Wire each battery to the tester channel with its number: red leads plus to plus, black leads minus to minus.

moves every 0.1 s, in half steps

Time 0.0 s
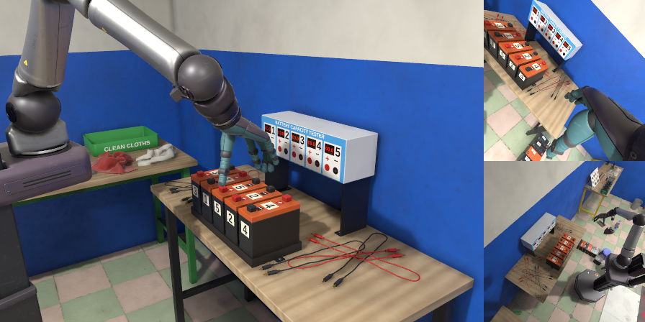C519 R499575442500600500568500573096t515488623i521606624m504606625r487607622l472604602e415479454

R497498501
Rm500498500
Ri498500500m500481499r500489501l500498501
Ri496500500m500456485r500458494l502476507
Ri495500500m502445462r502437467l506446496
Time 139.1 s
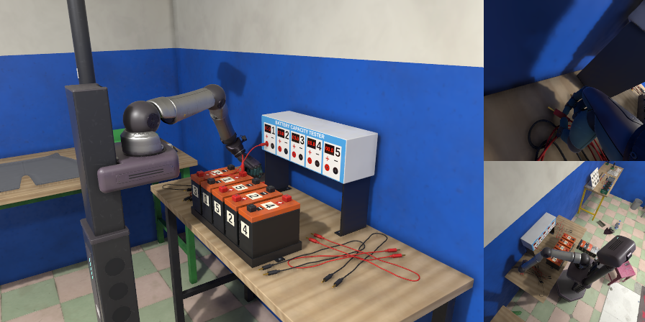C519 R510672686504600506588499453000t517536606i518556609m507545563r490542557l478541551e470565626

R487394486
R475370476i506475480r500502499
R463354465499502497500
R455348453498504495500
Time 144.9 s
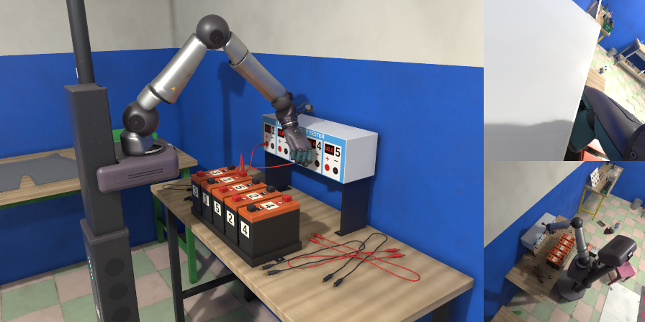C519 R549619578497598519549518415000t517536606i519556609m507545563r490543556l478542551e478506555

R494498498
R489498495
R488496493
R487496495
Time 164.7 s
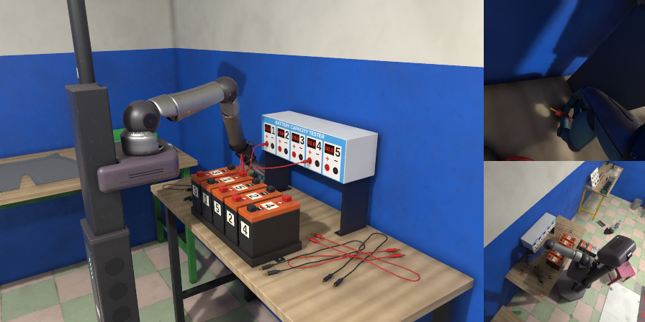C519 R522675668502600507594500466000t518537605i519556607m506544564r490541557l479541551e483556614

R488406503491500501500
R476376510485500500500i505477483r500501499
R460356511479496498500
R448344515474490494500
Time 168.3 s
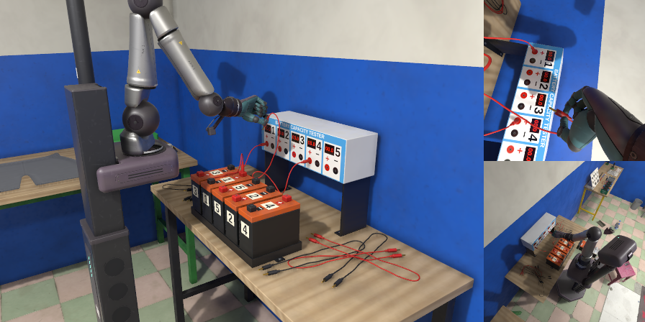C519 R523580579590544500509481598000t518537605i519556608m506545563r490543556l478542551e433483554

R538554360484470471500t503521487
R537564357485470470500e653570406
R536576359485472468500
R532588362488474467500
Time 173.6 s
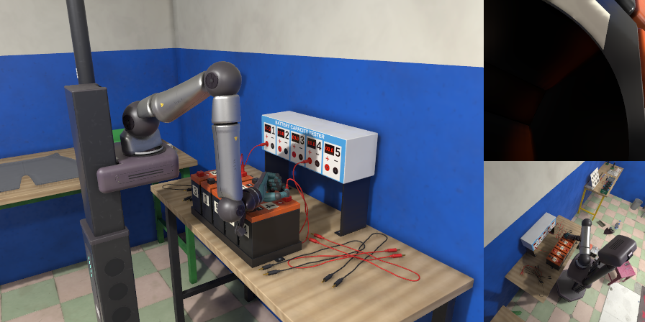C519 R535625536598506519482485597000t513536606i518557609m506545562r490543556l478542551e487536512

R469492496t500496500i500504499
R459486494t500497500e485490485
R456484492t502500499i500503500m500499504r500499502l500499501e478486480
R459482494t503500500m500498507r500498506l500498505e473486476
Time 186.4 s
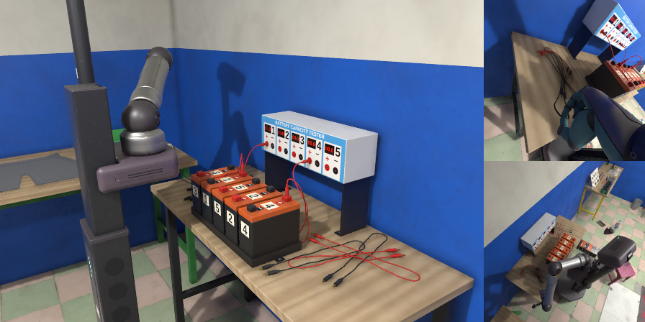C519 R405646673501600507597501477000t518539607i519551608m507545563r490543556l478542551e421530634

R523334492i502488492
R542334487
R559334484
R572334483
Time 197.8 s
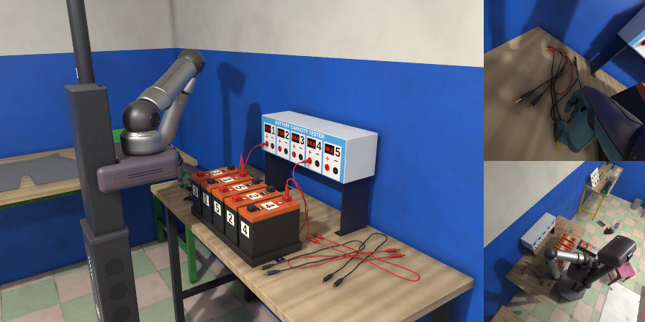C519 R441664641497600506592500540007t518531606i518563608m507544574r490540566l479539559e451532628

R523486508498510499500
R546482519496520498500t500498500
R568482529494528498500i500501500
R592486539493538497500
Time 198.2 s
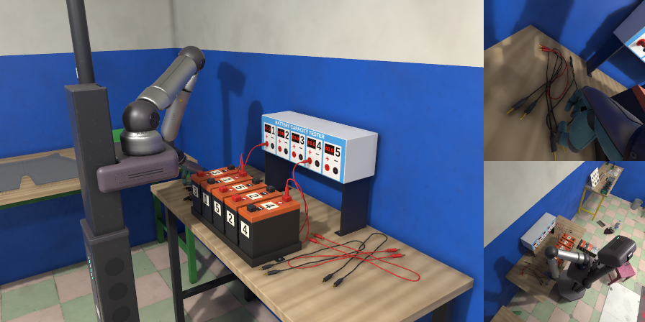C519 R445663643498600505594500534011t517528606i517565608m507544574r490540566l479539559e453529625

R611488547490546498500
R622490551490552498500
R626490556491556501500e546510478
R629492555494558500500
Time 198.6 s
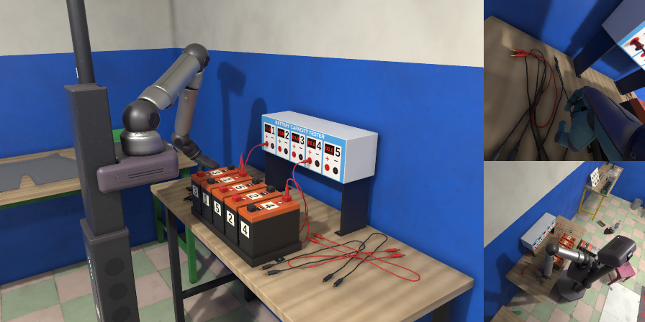C519 R462661650500600501599500510011t518529606i518566608m507544574r490540566l479539559e458528622

R629492555497560501500
R630494553500560500500
R627492554504560500500
R626494551507560499500
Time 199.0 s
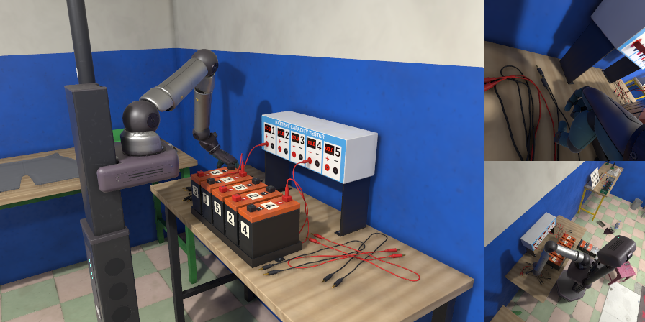C519 R485660661500600499597500475011t518529606i518566608m507544574r490540566l479539559e466533620

R623494552509560495500
R612498548509556495500
R599500542509552493500
R577504533509542495500
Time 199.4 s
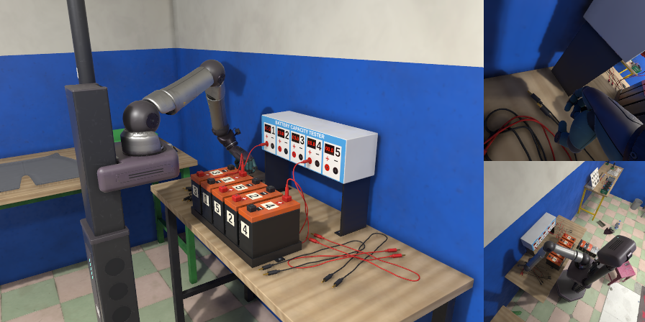C519 R501660668502600503586500449011t518529606i518566608m507544574r490540566l479539559e471543621

R555508523506534496500
R531508513503522497500
R516506504
hold
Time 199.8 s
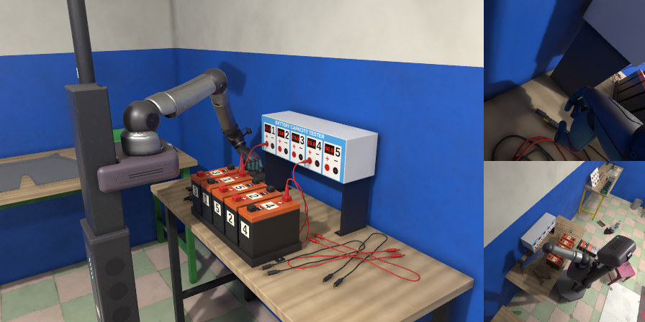C519 R510661673504600505576500435011t518529606i518566608m507544574r490540566l479539559e473550622

R501500498
hold
hold
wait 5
R511516509
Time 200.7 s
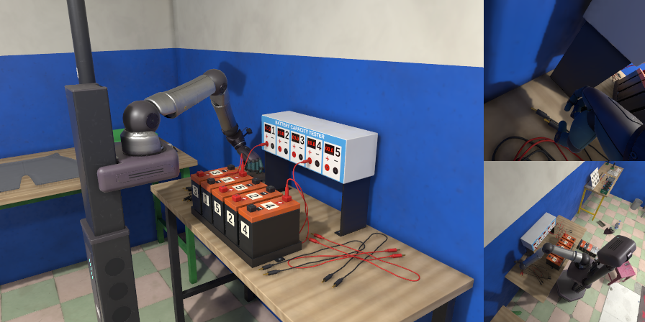C519 R510661673505600505575500434011t518529606i518566608m507544574r490540566l479539559e472551622

R524536521
R531560528500498500500
R533574529500496500500
R526570520
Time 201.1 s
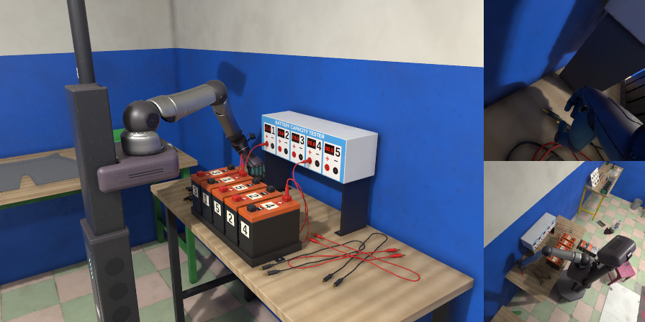C519 R514669677504600505575500434011t518529606i518566608m507544574r490540566l479539559e472561625

R517558511
R507536503
hold
hold
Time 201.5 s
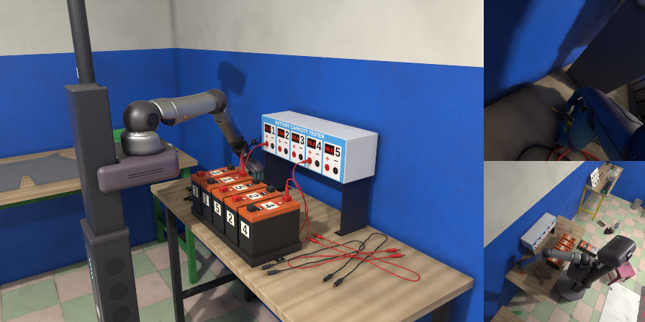C519 R516677679504600505576500435011t518529606i518566608m507544574r490540566l479539559e471569626

hold
hold
Rt500505500i500495500
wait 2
Ri501495500
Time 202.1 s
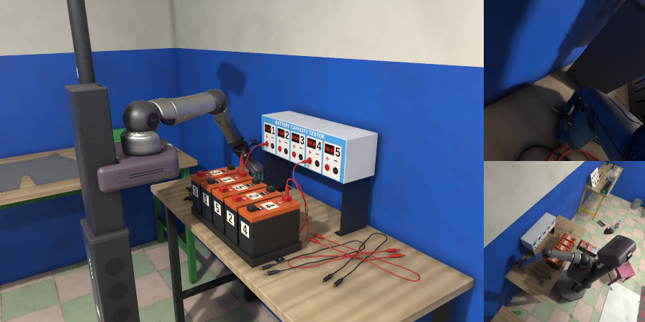C519 R516677679505600505576500435005t518533606i518561608m507544574r490540566l479539559e471570626

hold
Rt500497500i501495500
Rt500498500i499500500
Rt501509496i501492496m500500499r500500499l500500499
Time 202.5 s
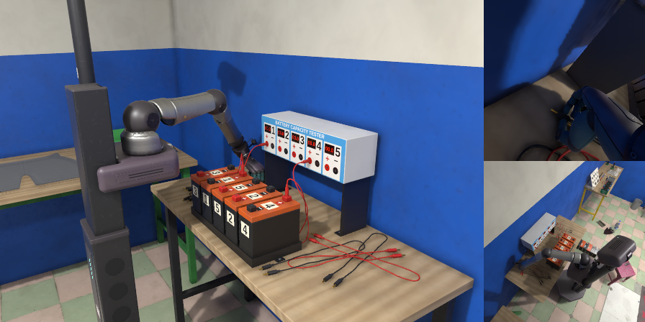C519 R516677679505600505576500435004t518531606i519557608m507544574r490540566l479539559e471570626

R499500497t502519490i503485489m500500497r500500497l500500497
Rt503525485i505479484l501500497
Rt503522487i505480485m500500497r500500497
Rt503522487i505478485m500500497r500500497l501501498
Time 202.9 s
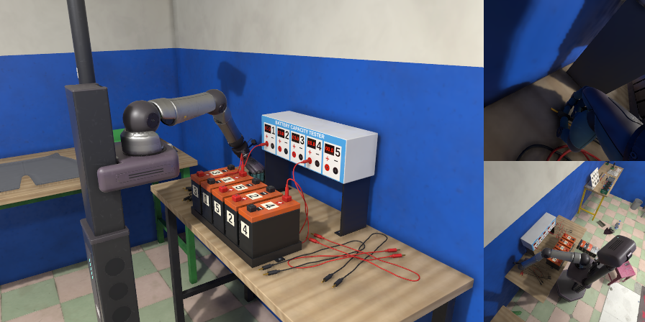C519 R516677679505600505576500435000t518537604i519556607m507544571r490540563l479540557e471570626

R499500497m500500497l500500498
Ri505478484m500500497r500500497l500500498
Rm500500497l500500498
Rm500500497r500501497l500501498
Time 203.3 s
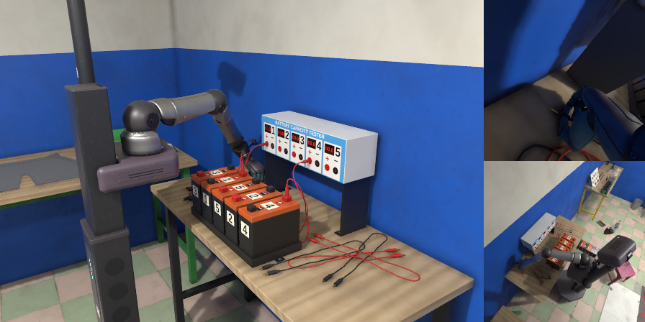C519 R516677679505600505576500435000t518537605i519556608m507544568r490540560l479540554e471570626

hold
Rm500500497r500501498l500501498
hold
hold
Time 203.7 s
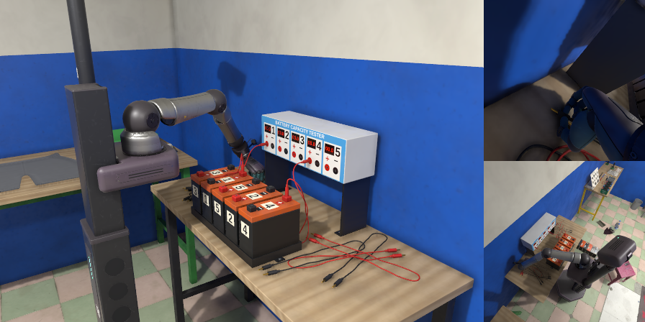C519 R516677679505600505576500435000t518537605i519556608m507544564r490541557l478541552e471570626

Rm500501499r499501499l500501499
hold
R499496497
R499486497
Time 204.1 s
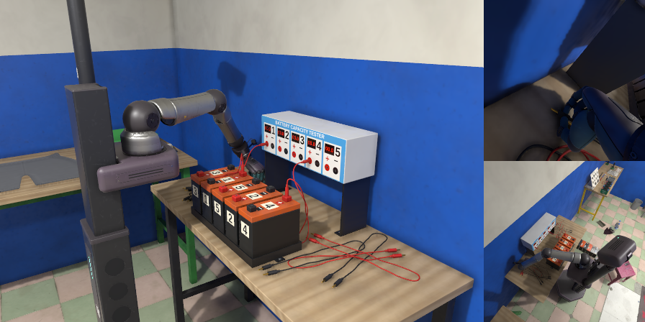C519 R516677679505600505576500435000t518537605i519556608m507545563r490542556l478542551e471570626

R499466497
R497438497
R488410493501500498500
R474382489
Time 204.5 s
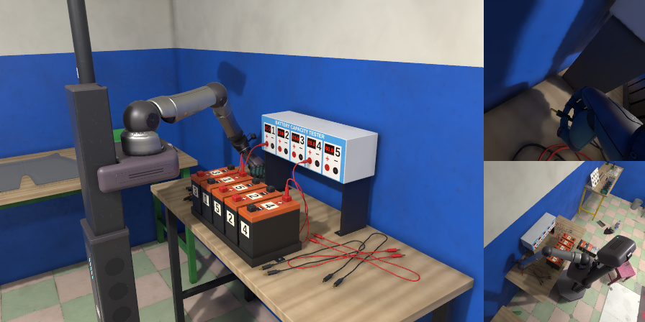C519 R515667678505600505576500435000t518537605i519556608m507545563r490542556l478542551e472563625

R460362481500500496500
R446352473500502496500
R438350461499504493500i505478482r500501499
R437352449497506492500e467362460
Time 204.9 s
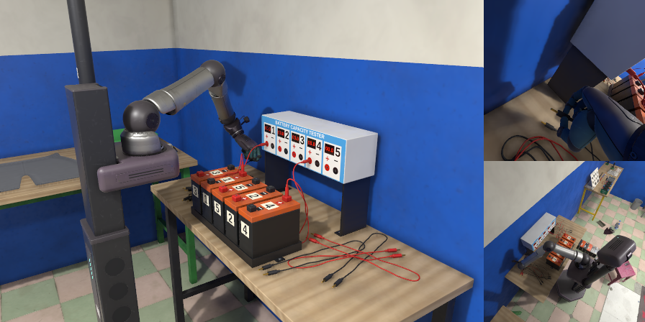C519 R508645675508600505575497434000t518537605i519556608m507545563r490543556l478542551e471542620

R442356432498508490500
R448362417496508490500
R460372400496510490500
R473382384496512490500
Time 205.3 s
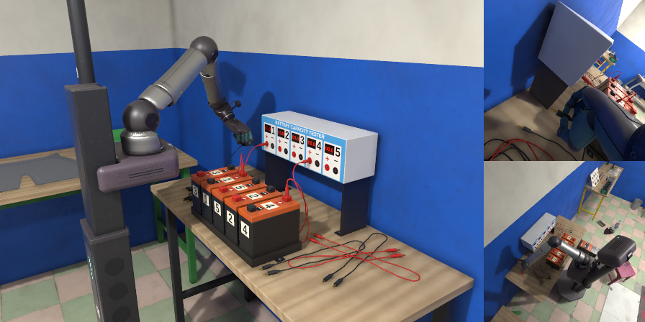C519 R501626664513599504573493432000t518537605i519556608m507545563r490543556l478542551e466521611

R490396370497514492500
R508412358498516495500
R525432348497516497500
R542450344498516499500
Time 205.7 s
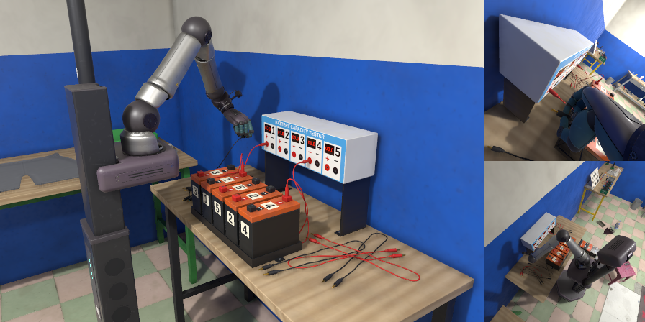C519 R502611641518598501567489426000t518537605i519556608m507545563r490543556l478542551e462505596

R554466342499516502500
R563480342501516503500
R571494343502514505500
R576506345503514508500
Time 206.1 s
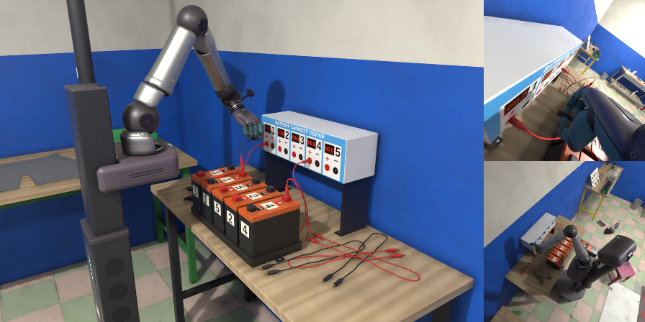C519 R511608620516599501561490421000t518537605i519556608m507545563r490543556l478542551e460497582

R581518350505514509500
R586528354506516511500
R584536362506516511500
R581544376506516511500
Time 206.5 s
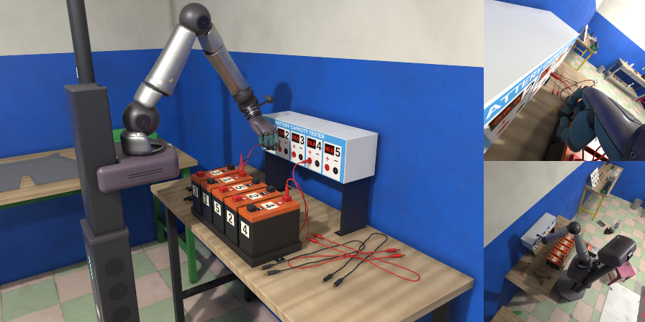C519 R526612595510599503554497416000t518537605i519556608m507545563r490543556l478542551e464496572

R571546400505514509500
R559544427504512506500
R543536455505508504500
R525524476
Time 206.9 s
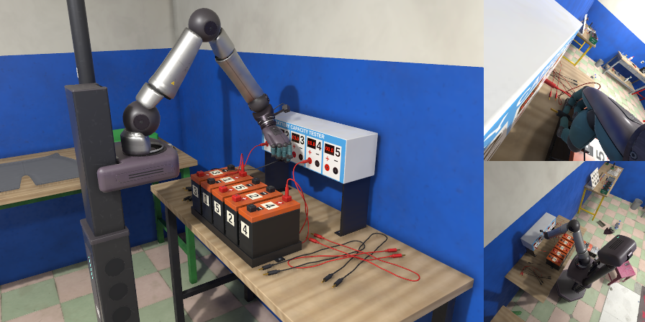C519 R535619585506600505549501413000t518537605i519556608m507545563r490543556l478542551e471501568

R513512490
hold
hold
hold
hold
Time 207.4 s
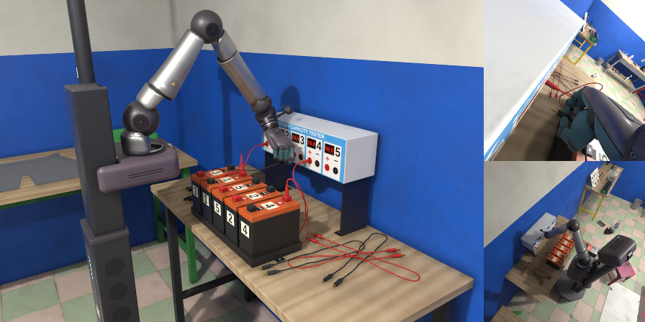C519 R536620584506600505549502413000t518537605i519556608m507545563r490543556l478542551e473502567

R509494508498500499500
R523492518498502499500
R535492526
R539494525
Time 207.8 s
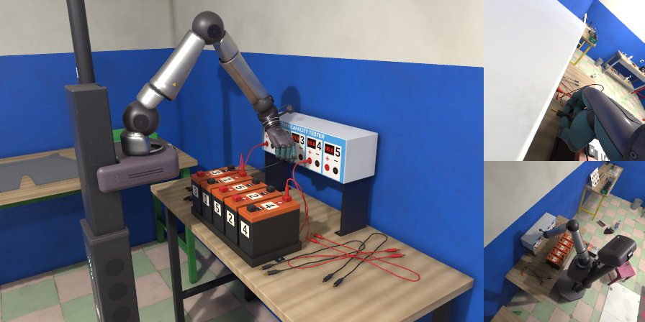C519 R539620586506600504548501412000t518537605i519556608m507545563r490543556l478542551e474503568

R535496521t504521487i506478481
R526498515
R516498509
R509498504
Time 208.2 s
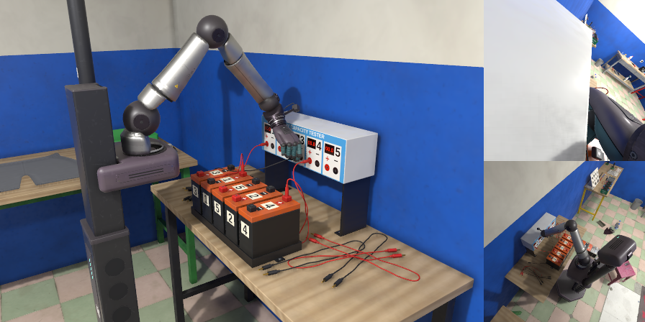C519 R544619589506600504548501412000t518537605i519556608m507545563r490543556l478542551e477506570

hold
hold
hold
hold
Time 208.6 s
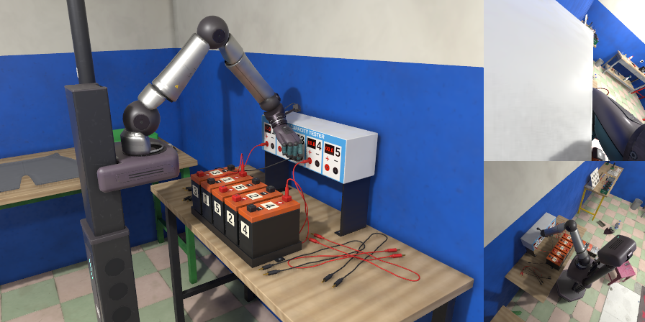C519 R544619590506600504548501412000t518537605i519556607m507545563r490543556l478542551e477506570

R505500504500502500500
R511500509499506502500
R521500513499510502500
R527498518499512502500
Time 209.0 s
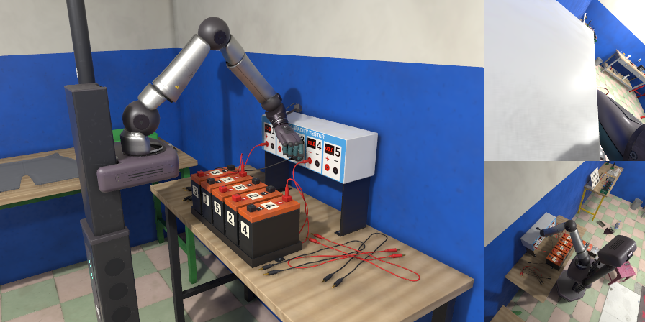C519 R545619590506600504545501411000t517537605i519556608m507545563r490543556l478542551e478507570

R529498519499512502500
R527498518
R523498516502506501500
Rt505521485i505478483
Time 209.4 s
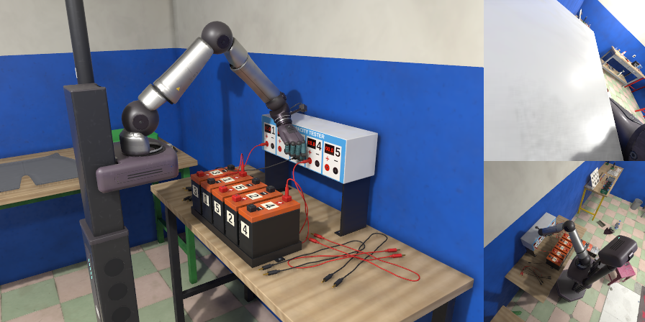C519 R548619592505600503541500409000t515537605i519556608m507545563r490543556l478542551e481510572

hold
R515498511499500502500
hold
hold
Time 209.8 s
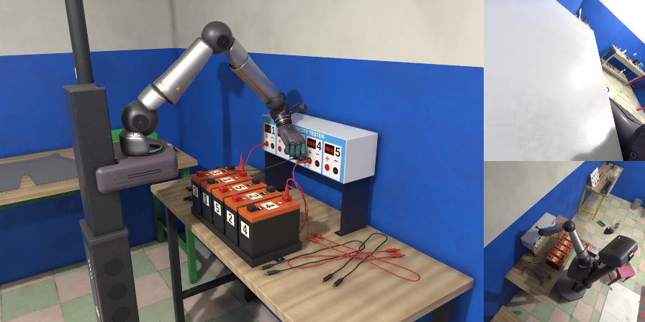C519 R548619592506600504540501408000t515537605i519556608m507545563r490543556l478542551e481510572

R505498504499500502500t505516490i504482488
R498498499t501506497i501493497
R495492496t500499500i500501500
R494484498499500502500t500497501i500503500
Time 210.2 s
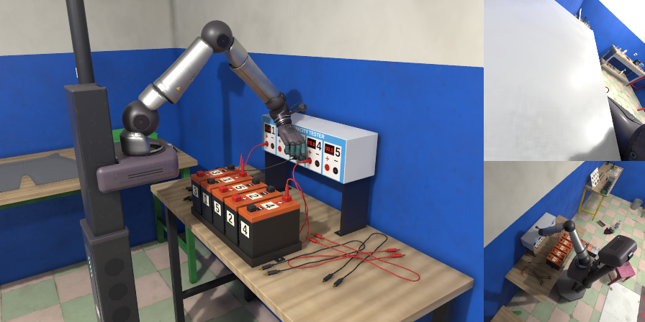C519 R548619592507600504540501408000t514536605i518557609m507545563r490543556l478542551e480509571

R493472495t500495500i500504499e483484499
R490460493
R486456492
R484458491i500501500m500500501r500500501
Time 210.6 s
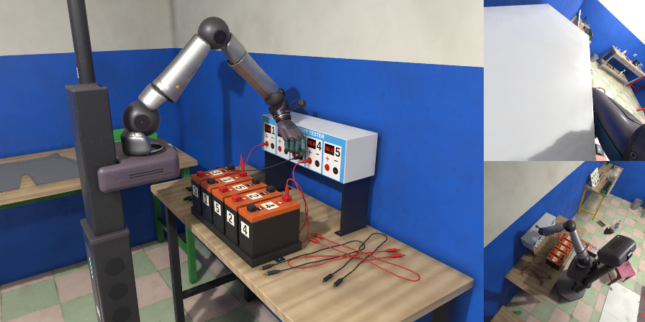C519 R547614591506600504540501409007t514532605i518561608m507545563r490543556l478542551e477506571

R486472492t502501500m500499505r500499502l500499501
Rt503501501m500498507r500498506l500498503
R495494496m500498508r500499504l501498506
Rt502500501m499500506r500499506l501499504
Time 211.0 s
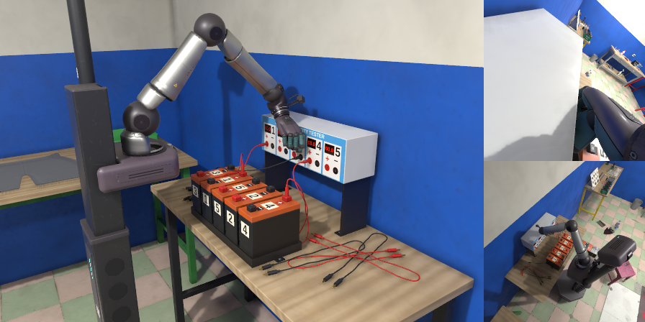C519 R545611590506600504540501408005t517532606i518562608m507543570r490541560l478540554e475504570

Rm499501504r500499505l501498503
Rl501499503
R496496498t500496500i499504500r500500502
R489490506500498500500m500500501r500500501
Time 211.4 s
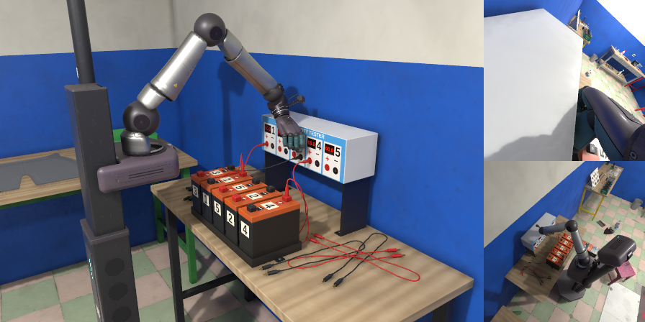C519 R545611590506600504540501408007t518531606i518563608m506544573r490540565l479539558e475504570

R476482516499496502500r500500501l500500501
R453476534497492503500l500500501
R432472554496488505500
R407472576494486508500
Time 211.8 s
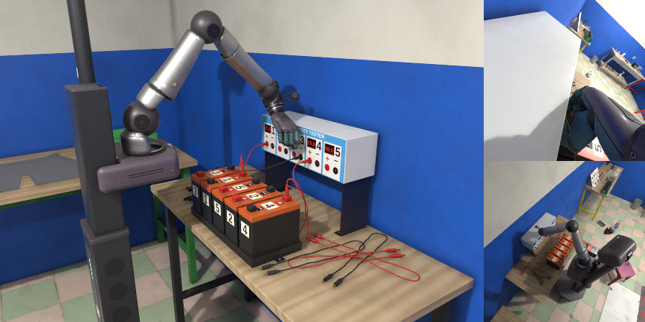C519 R540608594504600503543500410011t518528606i517566608m506544574r490540566l479539559e471501570

R392474591493484510500
R380478604493482510500
R378480609492480509500
R379486616492478509500
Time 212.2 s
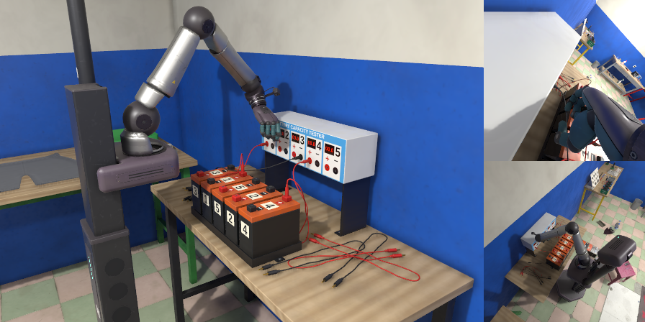C519 R525605607500600500550500414011t517528606i517566608m506544574r490540566l479539559e466498575

R384494620492478509500
R391506625494478508500
R398520628496476505500
R412540630499476502500
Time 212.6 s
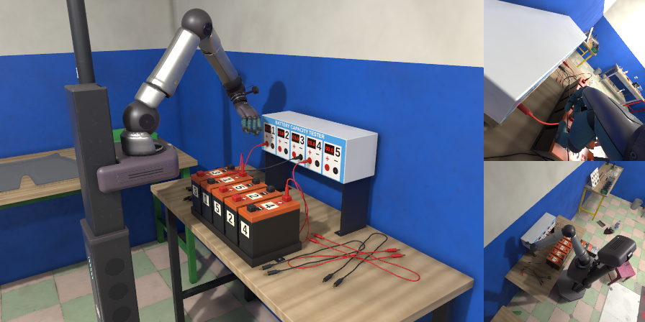C519 R505605628496600495561498421011t517528606i517566608m506544574r490540566l479539559e464500585

R428564628503474499500
R454588619506474496500
R476610609509476495500
R498628592509478493500
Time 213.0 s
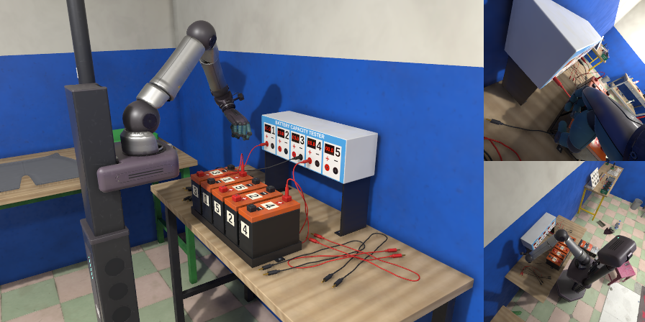C519 R496617648498600496571499430011t517528606i517566608m506544574r490540566l479539559e466510599

R515640578510482491500e520596587
R529648560512484492500
R538650549512486492500
R540644534511490494500
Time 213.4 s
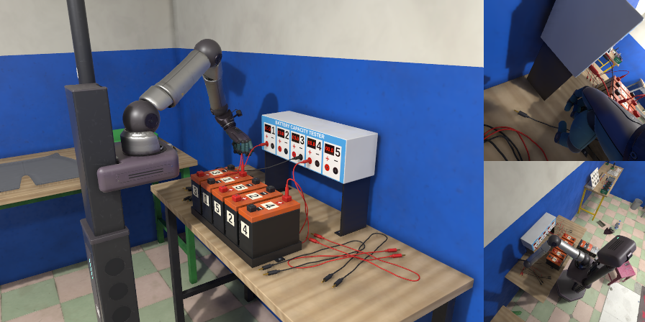C519 R499639660502600501578499437011t517528606i517566608m506544574r490540566l479539559e470526612

R539632525509492495500
R531608515506496496500
R523584508
R514554504
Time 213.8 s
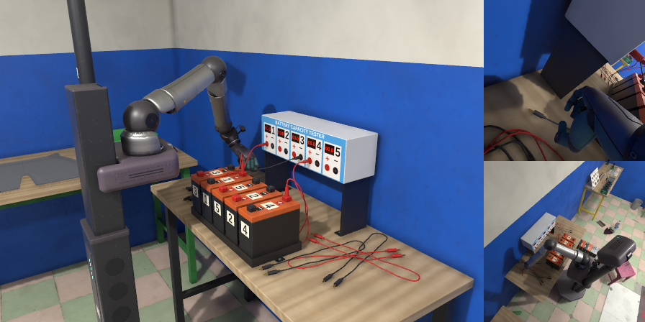C519 R504656664503600504579500439011t517528606i517566608m506544574r490540566l479539559e473540618

R507530499
R503514497
hold
hold
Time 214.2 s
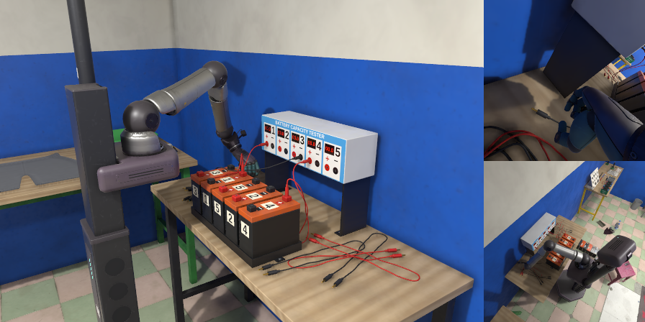C519 R505662664504600505580500439011t517528606i517566608m506544574r490540566l479539559e473543619

hold
hold
R510516507500498500500
R519536517500496500500
R527562522500494500500
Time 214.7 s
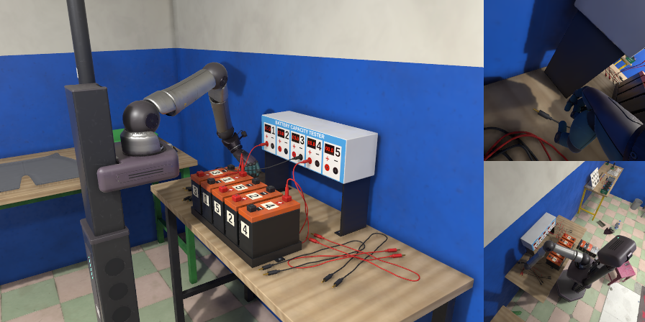C519 R506664665504600505580500440011t517528606i517566608m506544574r490540566l479539559e473545620

R527576524501494498500
R519572517
R511556509
R506534502502498501500
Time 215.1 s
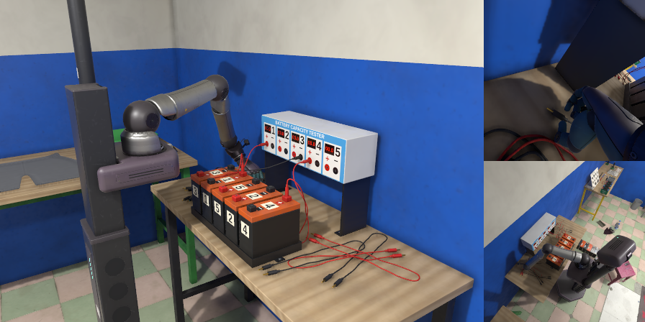C519 R510674668504600505581499442011t517528606i517566608m506544574r490540566l479539559e474557623

hold
hold
hold
hold
Rt500505500i500495500
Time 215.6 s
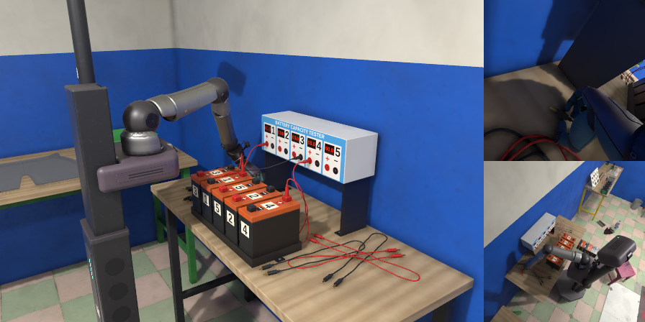C519 R510677669504600505582500442012t517528606i518566607m506544574r490540566l479539559e474558623

hold
hold
Ri500495500
hold
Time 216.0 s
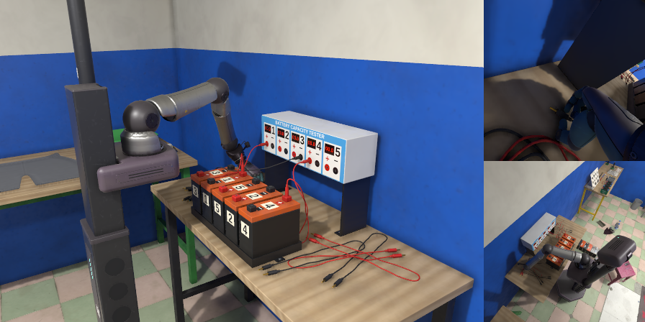C519 R510677669504600505582500442004t517533606i518561608m506544574r490540566l479539559e474558623

Rt500498500i501495500
Rt500496500i501495500
hold
Ri500496500
